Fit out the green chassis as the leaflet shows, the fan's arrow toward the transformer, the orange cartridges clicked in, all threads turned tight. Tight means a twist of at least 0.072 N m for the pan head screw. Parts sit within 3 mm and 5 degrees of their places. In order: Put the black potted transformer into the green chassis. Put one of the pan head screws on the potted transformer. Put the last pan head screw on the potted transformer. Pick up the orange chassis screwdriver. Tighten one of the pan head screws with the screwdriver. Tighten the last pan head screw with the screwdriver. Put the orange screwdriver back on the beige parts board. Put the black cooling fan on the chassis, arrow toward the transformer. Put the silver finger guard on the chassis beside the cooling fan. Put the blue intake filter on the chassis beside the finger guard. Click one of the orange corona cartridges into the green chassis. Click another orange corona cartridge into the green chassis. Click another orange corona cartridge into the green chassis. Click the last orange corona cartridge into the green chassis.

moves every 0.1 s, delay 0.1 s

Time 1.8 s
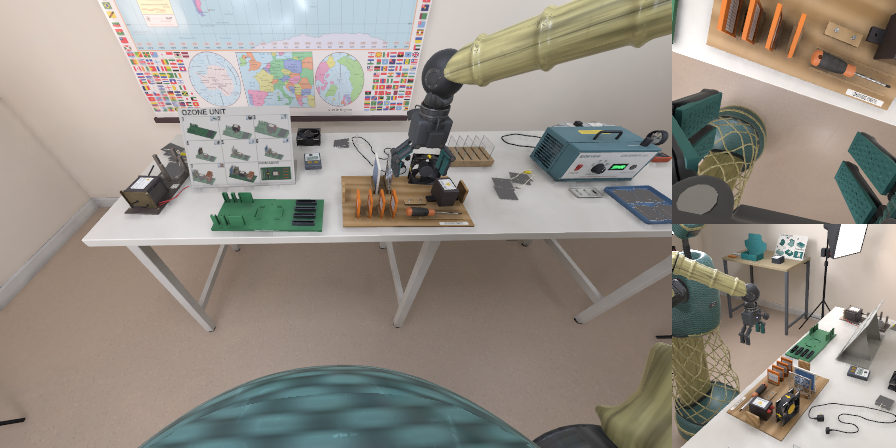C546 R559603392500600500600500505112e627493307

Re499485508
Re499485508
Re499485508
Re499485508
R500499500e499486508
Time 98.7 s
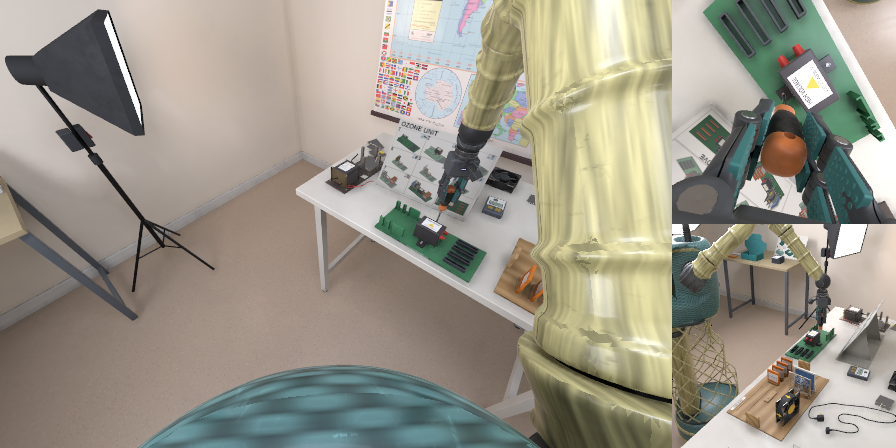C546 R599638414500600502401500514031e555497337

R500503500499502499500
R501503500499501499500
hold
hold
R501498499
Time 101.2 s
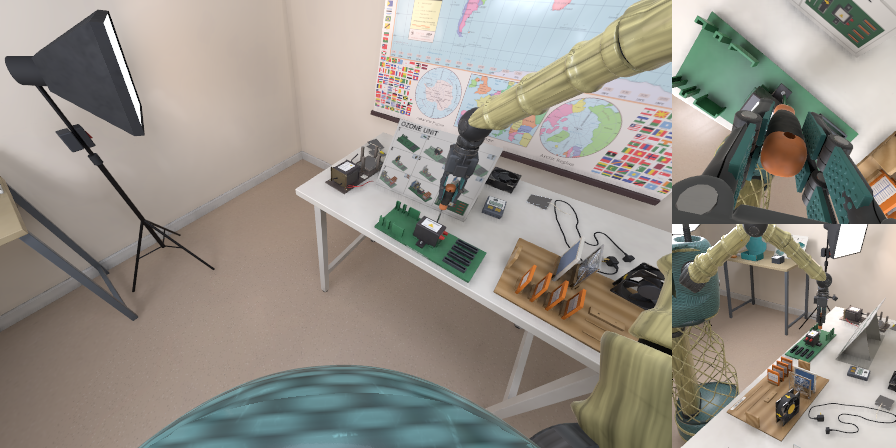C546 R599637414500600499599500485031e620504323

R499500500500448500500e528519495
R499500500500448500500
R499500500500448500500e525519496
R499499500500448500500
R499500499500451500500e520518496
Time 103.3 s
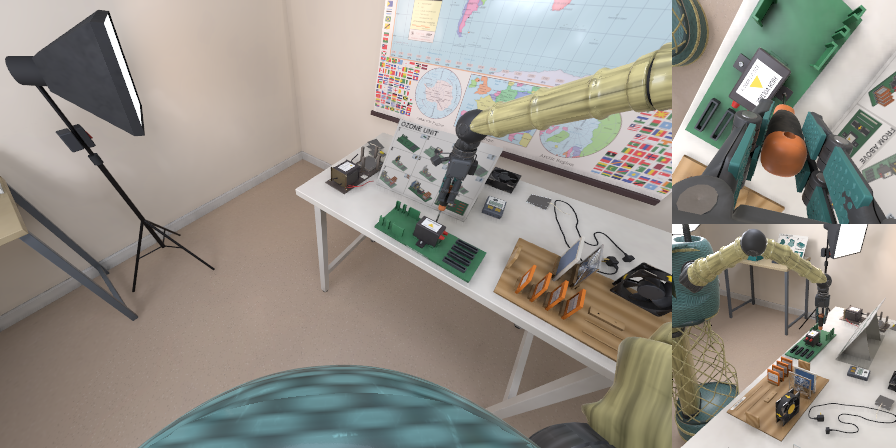C546 R598638415501600500554500584031e634514321

R500503499499554500500
R500503499499544500500e479486506
R500503499499532500500
R500503499499518500500
hold
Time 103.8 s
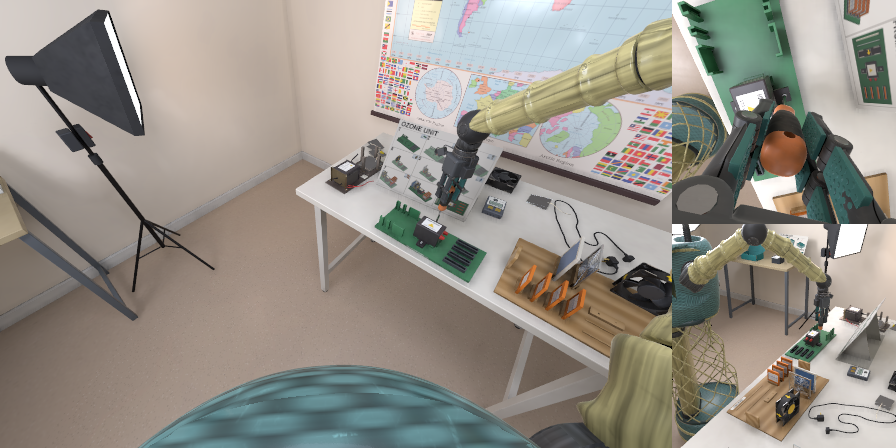C546 R599638415500600500598500521031e624507323

hold
R500502499499504500500
R500502499499510500500
R500502499499517500500
R500502499499522500500e489495504
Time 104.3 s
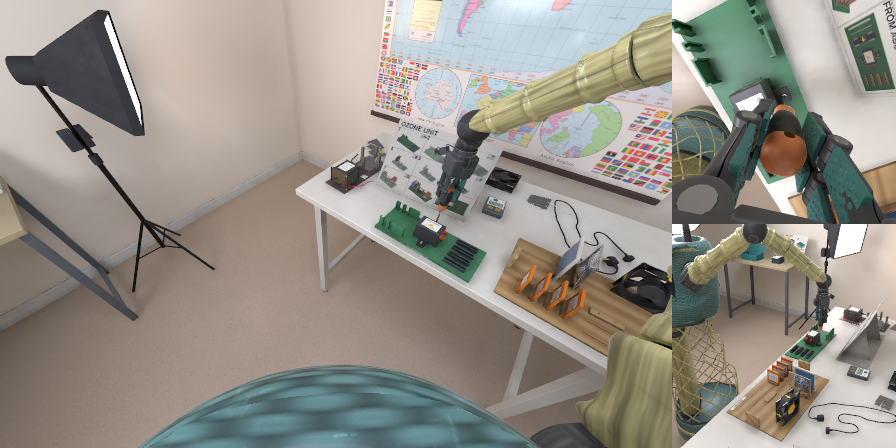C546 R599638415500600500600500509031e622505323

R500502499499524500500
R500502498499524500500
R499502499499525500500
R499502499499525499500e484495505
R499502499499525499500
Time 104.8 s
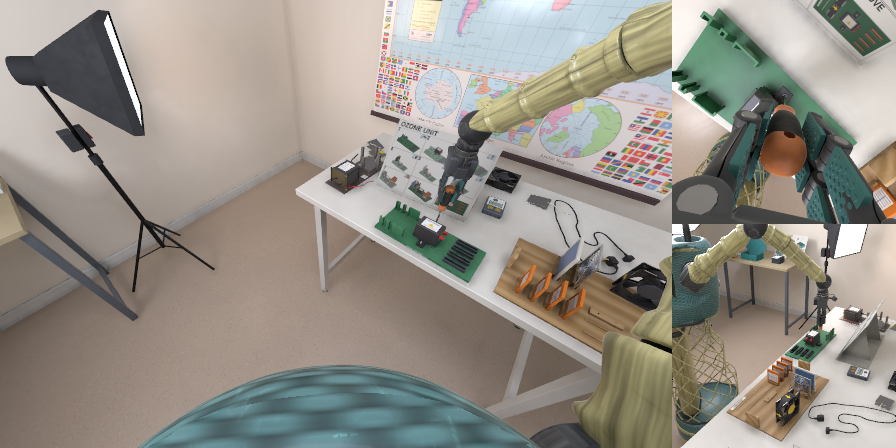C546 R599638415500600501593501464031e614502325

R500502499499524500500
R500502499499524500500
R500502499499525500500
R500502499499525499500
R499502499499525499500
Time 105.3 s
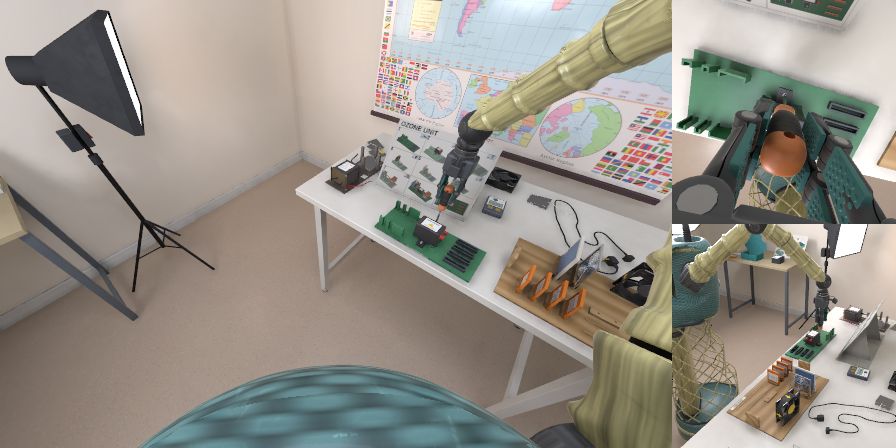C546 R599638415499600501568501427031e606498327

R499502499499525499500e483496505
R500502499499525499500
R501502499499524500500
R500502499499524500500
R500502499499525499500
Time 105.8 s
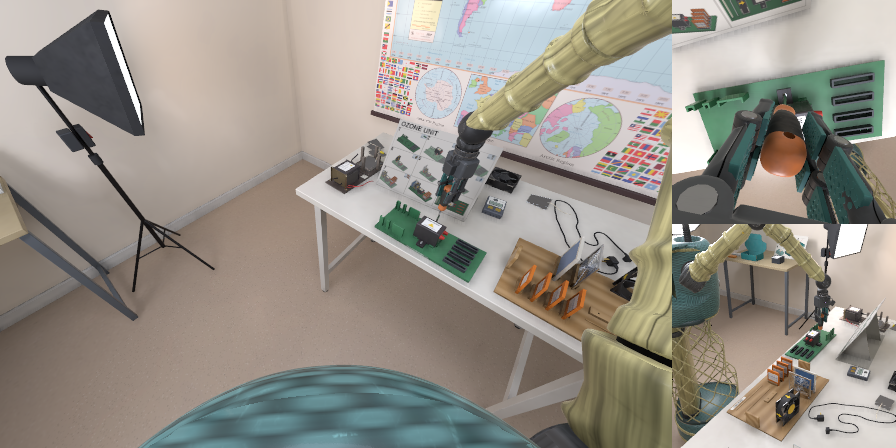C546 R599638415499600501529501404031e598495328

R499502499499524499500
R500502499499518499500
R500500500500492500500
hold
hold
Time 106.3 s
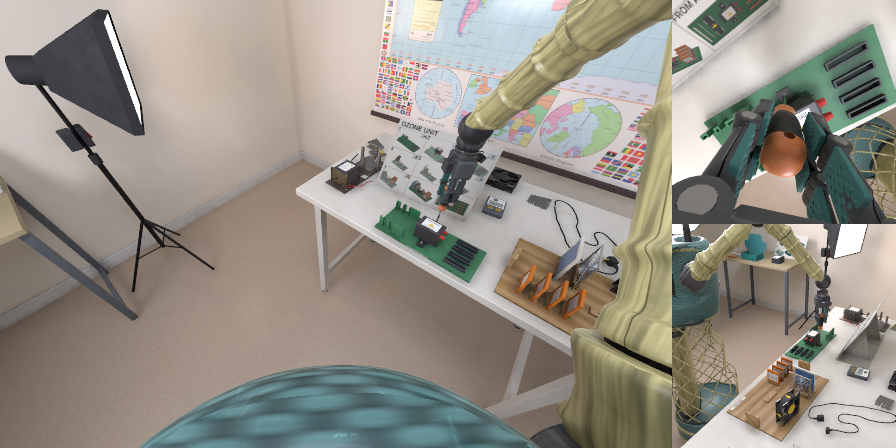C546 R599638414500600501513501401031e595495329

hold
hold
R498501500500506499500
R498502500500511499500
R499502500500513500500
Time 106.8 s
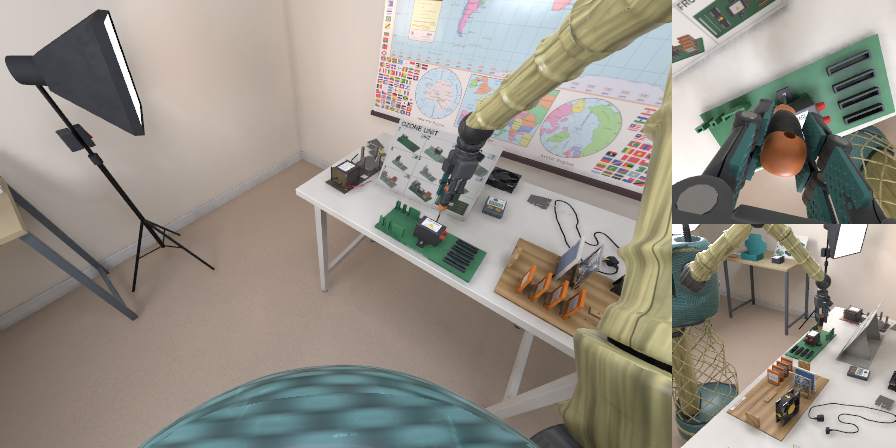C546 R599638415500600501508501400031e592494330

R500502500500512500500
R500502500500507500500
R500502500500503500500
hold
hold
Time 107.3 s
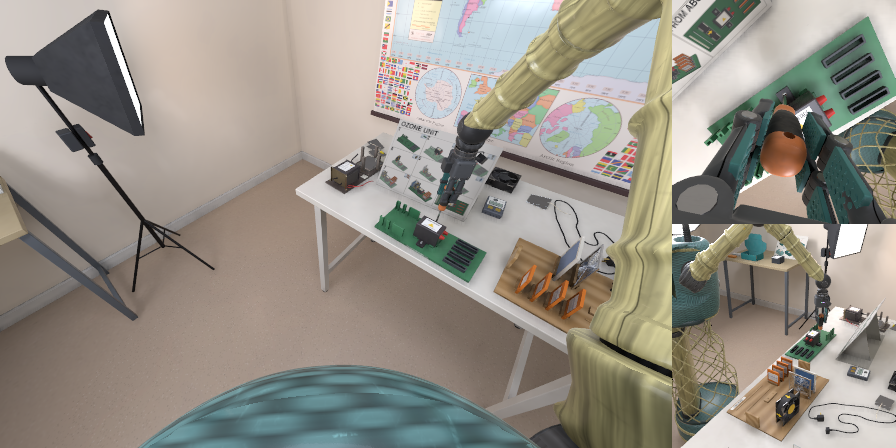C546 R599638415500600501495501400031e589494330

R500502500500503500500
R500502500500506500500
R499502500500508500500e497501502
R499502500500508500500
hold
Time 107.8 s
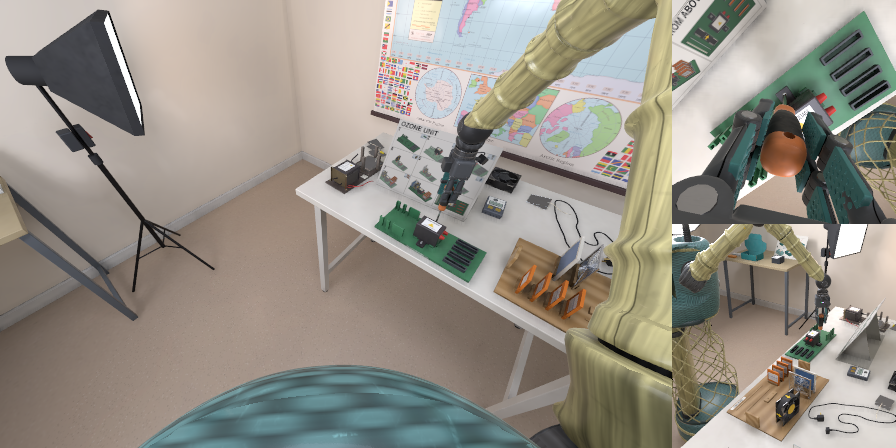C546 R598638415500600501487501401031e588494331

R500502500500502500500
hold
hold
R500502500500495500500
R500501500500490500500
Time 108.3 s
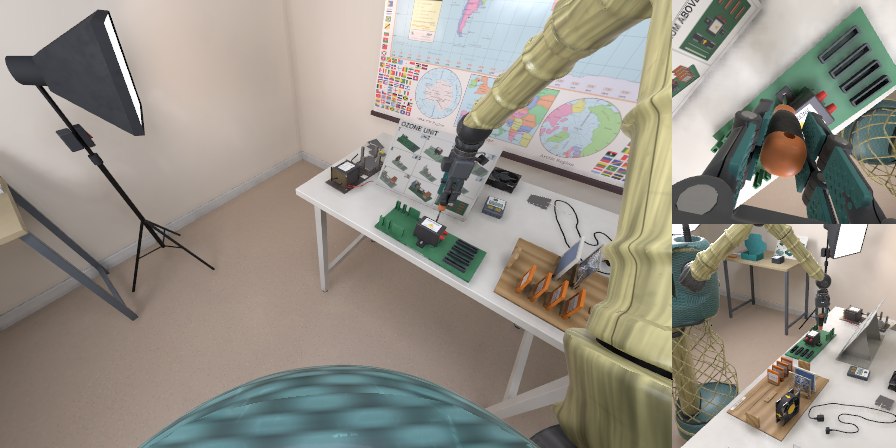C546 R598638415501600501485501401031e588494331

R500498499500492500500
R500495499
R500490500
R499484500
R499472499500499500500
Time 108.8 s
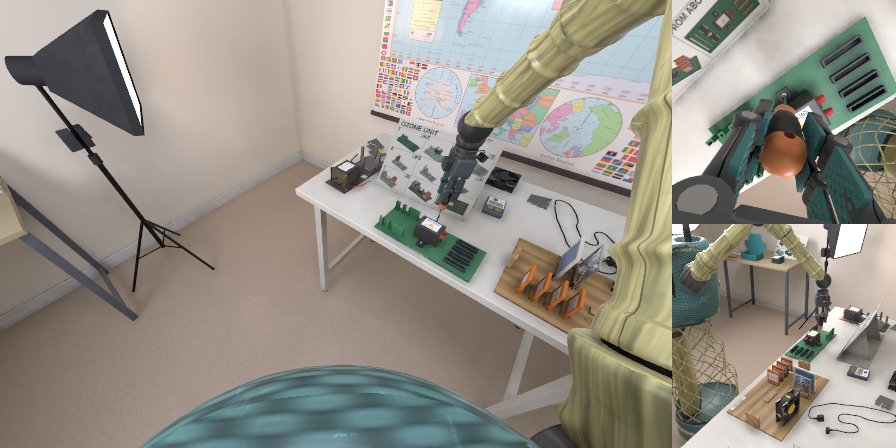C546 R598636415500600501494501400031e589492328

R499463498500497500500
R497460497500488500500e509482478
R495465495499478500500e517486478
R494476494499470500500e521492482
R494487494499467500500e522497486
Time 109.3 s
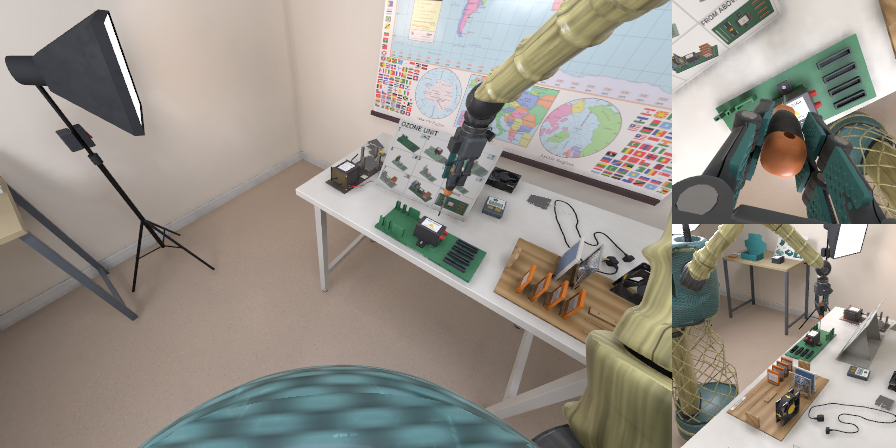C546 R597617413500600501518501402031e594484318

R493493494500466500500e524501489
R493494494500466500500
R493495492499466500500
R493495492499466500500
R493495493499465500500e525505492
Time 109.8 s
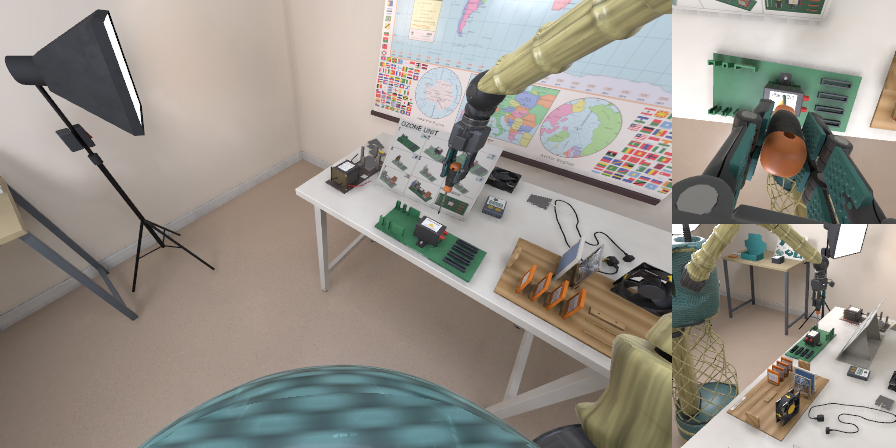C546 R594614410500600500574500433031e606485312

R493495494500465500500e526507492
R493495493500466500500e524507492
R493495493499466501500
R493494493499466500500
R493495493499466500500
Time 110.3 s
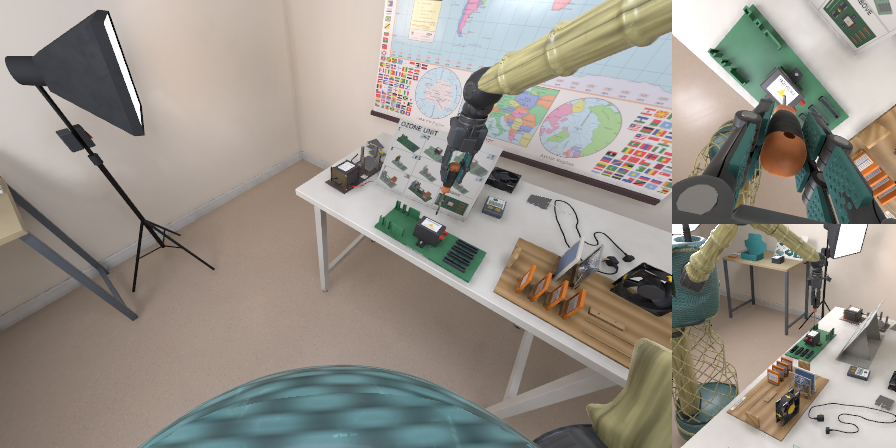C546 R590611406501600499600499493031e619489308

R493495493500466500500
R493495493500466500500e521511494
R493495493499466500500e521512495
R493495493499466500500e518511496
R493495493500466500500e517510495
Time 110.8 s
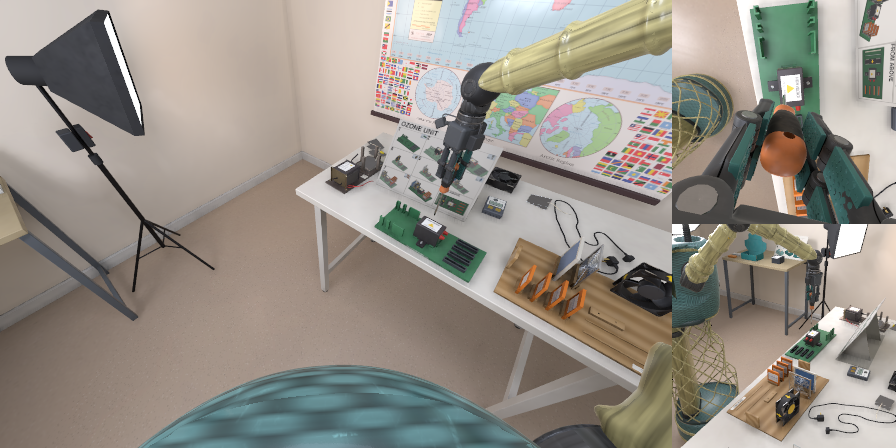C546 R587608402501600499584499555031e629494305

R493495493500466500500e517511496
R493495493499466500500e516511497
R493499493499466500500e514512498
R493508493500467500500e513514501
R494519494500470500500e511516506
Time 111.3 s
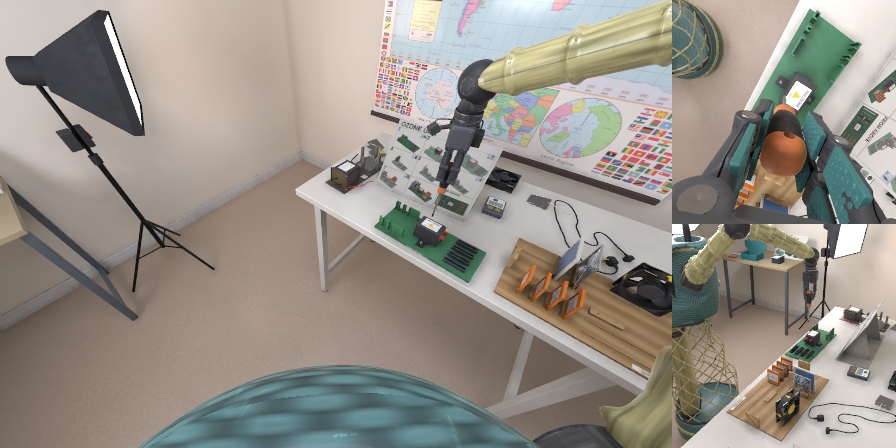C546 R583607399502600500533500594031e637500304

R497534497499481500500e507517512
R498545498500492501500e502518517
R499547500e499516517
R499541500e497514516
R499529499500500500500e497511513
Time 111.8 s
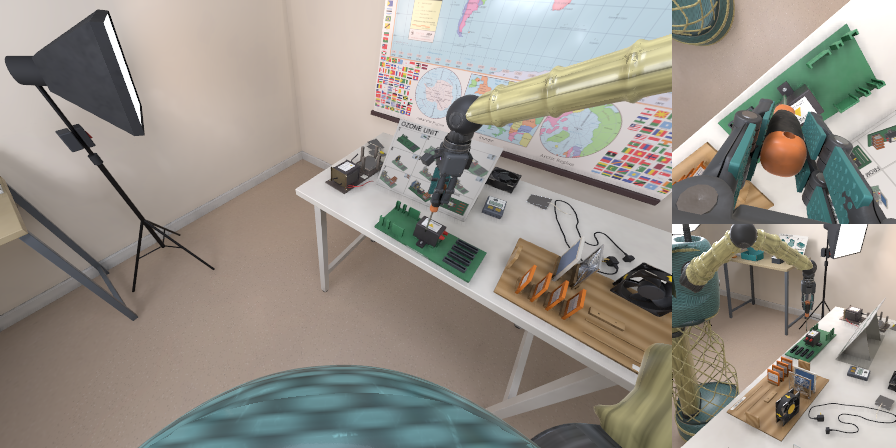C546 R582628397502600500509500600031e638509312

R499517499e499507508
R500507499e500503503
Re500501500
hold
hold
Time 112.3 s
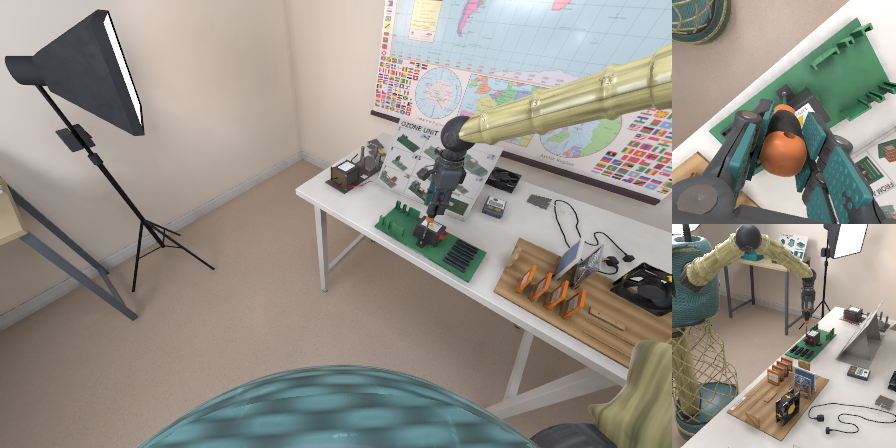C546 R582635397502600500509500600031e638511314

R499503500
R498506500500500499500
R499507500
R499505500500501500500
R500503500500509500500
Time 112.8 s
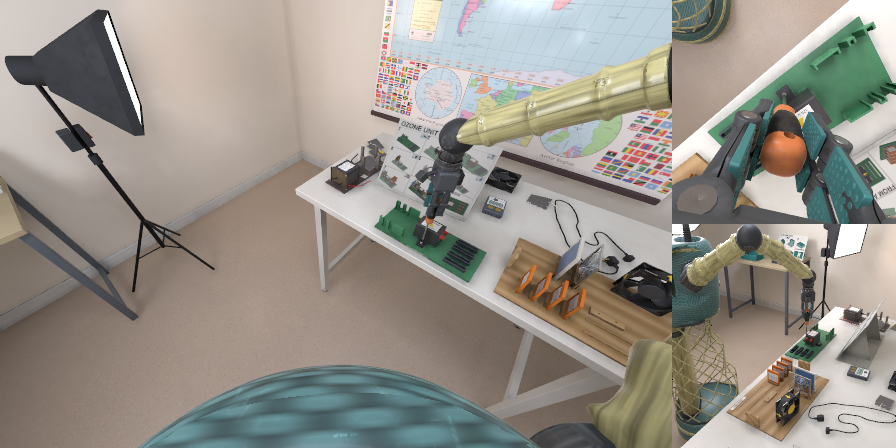C546 R582637397503600499510501600031e637511316

R500503500500520500500e495496502
R500503500500534500500
R500503500500546500500
R500504499500552500500e478482503
R500504499500553500500e476482504
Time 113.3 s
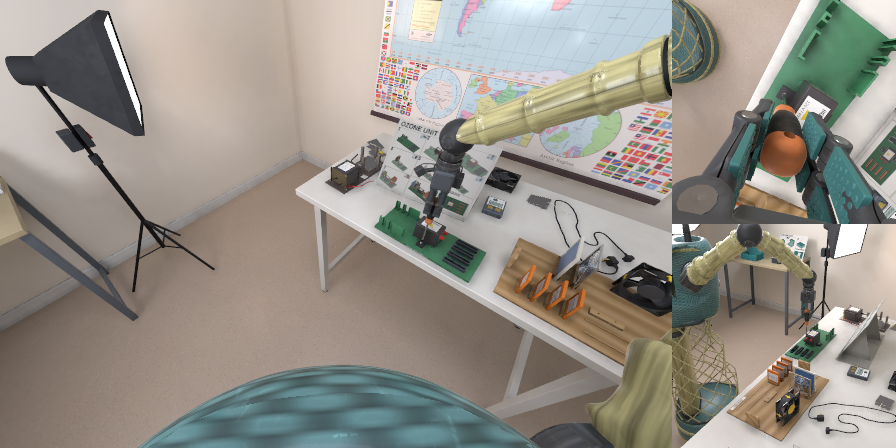C546 R582637398501600499562500578031e629505317

R500504499500553500500e473482505
R500504499499553500500e470482505
R500504499499553500500e468482505
R500504499499553500500e466482506
R500503499500553500500e463483506
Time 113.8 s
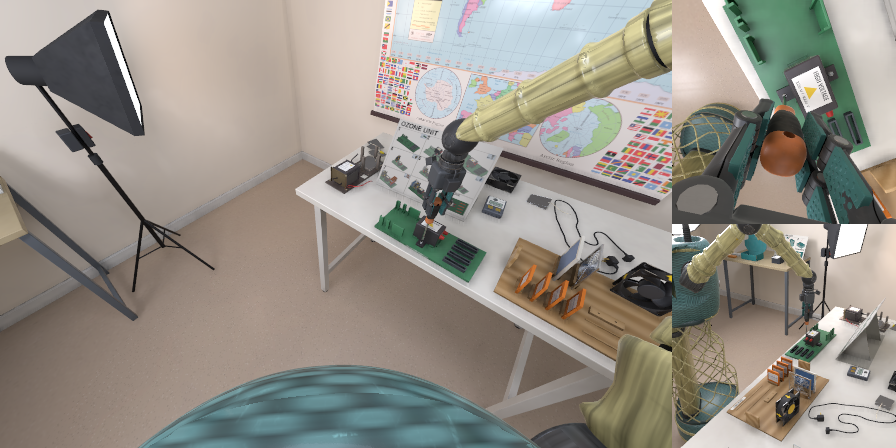C546 R582637398499600500600501491031e613494318

R500503499500553500500
R499503499500553500500
R499503499499553500500e458487508
R499503499499553500500
R499503499500552500500e458492507
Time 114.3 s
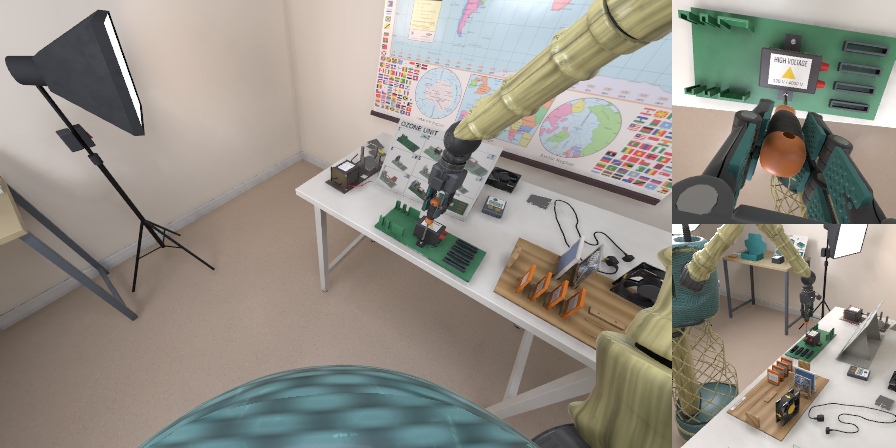C546 R583637397498600501547502412031e593486321

R499503500500552499500
R500503500500553500500
R500503500499553500500e456498508
R500503500499553499500
R500503500500552499500e453503508
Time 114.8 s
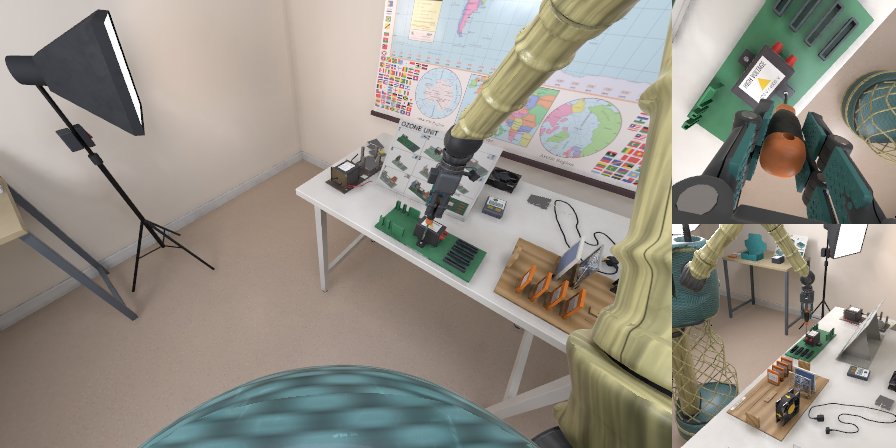C546 R582637397499600503452502412031e570483324

R499503499500553499500
R499503499500553499500e452507509
R499503500499551499500
R499503500499542499500
R499503500499530499500
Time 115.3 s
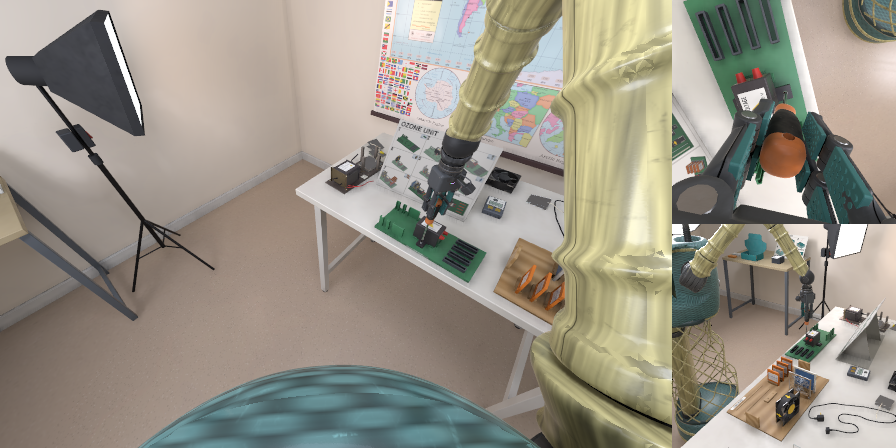C546 R582638397501600503401501489031e548486327

R500503499500516499500
R500503499
R500503500499501500500
R500503500
hold
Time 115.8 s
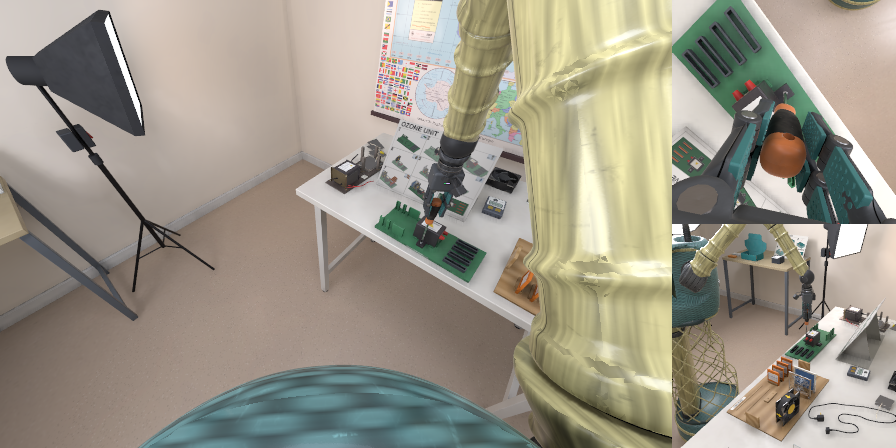C546 R582638397502600503400502509031e544487327

R500502499
R500498499
R500494499499499500500
R500494500499491500500
R500496500500480500500e519494496
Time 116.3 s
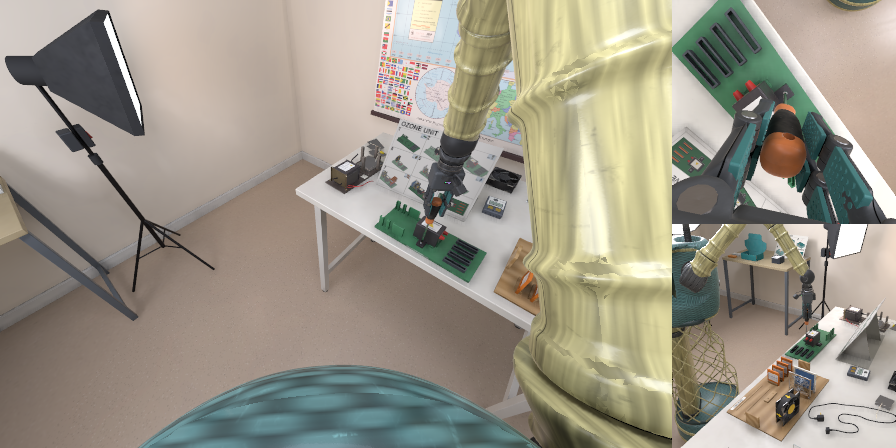C546 R582636397502600502400502507031e544486326

R500499500500466500500e532492495
R501500500500455500500
R501500499499450500500
R499499499499448500500e545495494
R498499500500448500500
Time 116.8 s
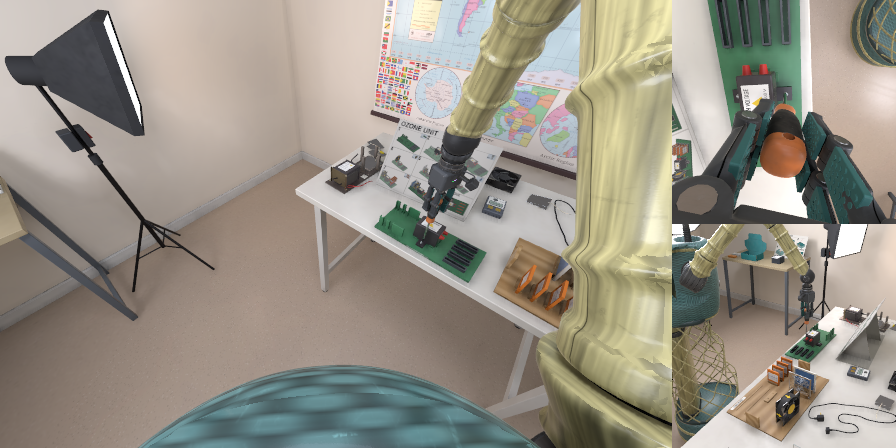C546 R582636397501600502423502436031e564483323

R500499500500449500500
R500500500499449500500e544503494
R500500500499449500500
R500499500500448500500
R499499500500448500500
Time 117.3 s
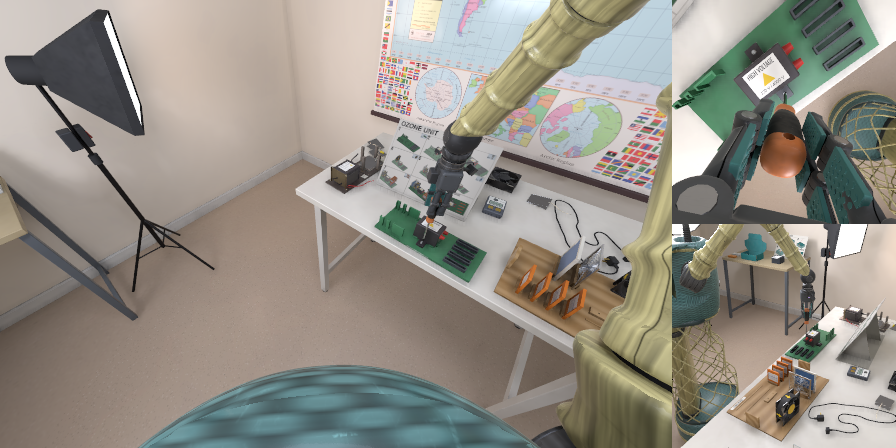C546 R582636397499600501511501401031e587484320

R499500500499449500500e543511496
R499500500499449500500
R500500500500448500500
R500500500500448500500e540517496
R499499500499449500500
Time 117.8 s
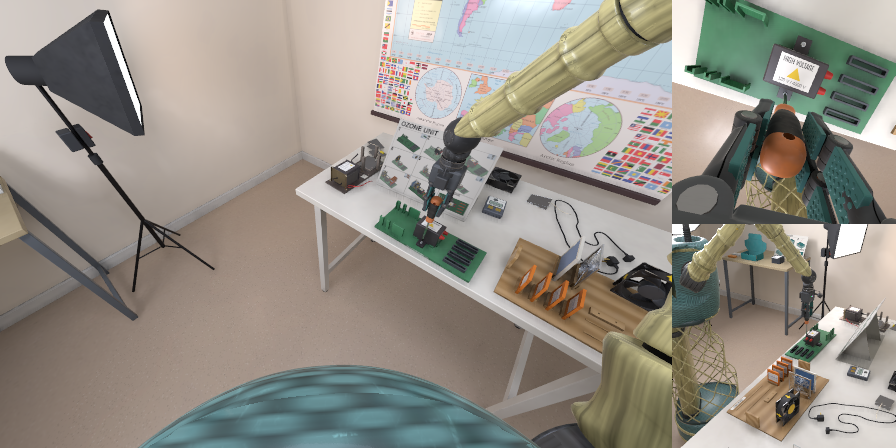C546 R582636397499600500589500454031e609491318

R499499500499449500500
R499500500500448500500e534521497
R499500500500448500500
R499500500500449500500e529522497
R499499500500448500500
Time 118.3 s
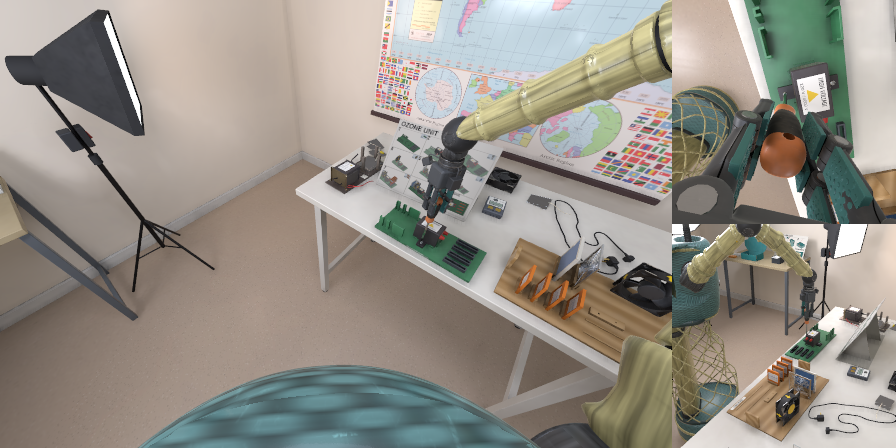C546 R582636397501600499587500549031e627502316

R498500499499448500500
R498499500499449500500e522520499
R498500500500448500500
R499500500500448500500e521520497
R499499499500448500500
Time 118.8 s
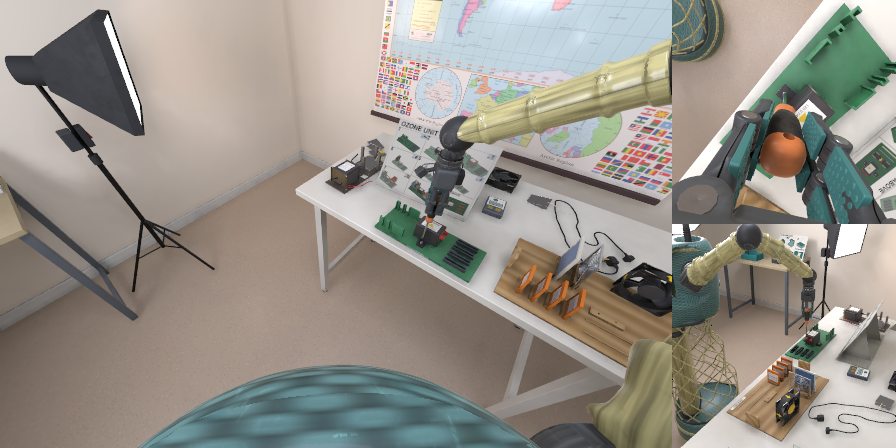C546 R582636397503600499507501600031e639513315

R499499499500448500500
R499500500500448500500e515517498
R499500500499449500500
R499500499499448500500e513517498
R499499499500450500500
